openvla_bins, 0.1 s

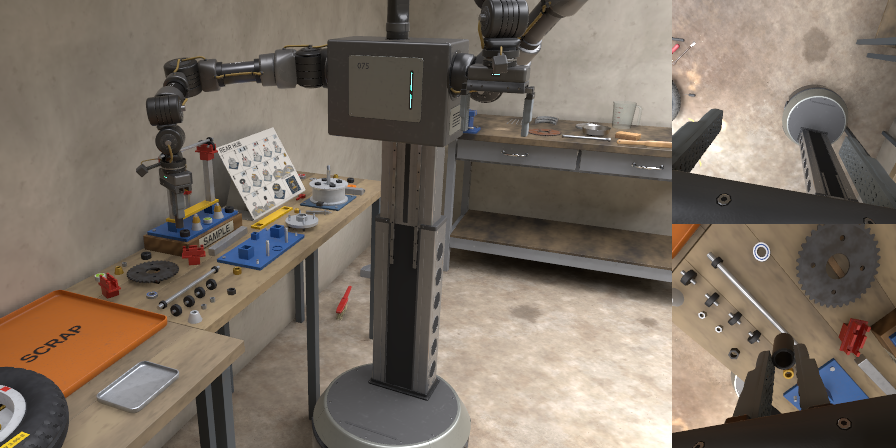R -440 -32 1694, 1 94 35, -61 -28 75, 20. L 318 -194 1219, 0 94 35, -89 -16 43, 110. Base. Camera 785, 0 -94 -35

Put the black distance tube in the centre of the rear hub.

128 128 128 128 128 128 0 128 128 128 128 128 128 255 118 128 128
